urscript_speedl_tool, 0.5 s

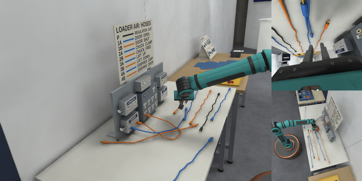R 250 553 1180, 11 71 70, -99 0 16, 24. Camera 650, -3 36 93, 100 8 0

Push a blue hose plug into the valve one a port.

speedl(in_tool([-0.008, -0.008, 0.007, 0.02, 0.00, 0.02]), a=5)
rq_move(198)
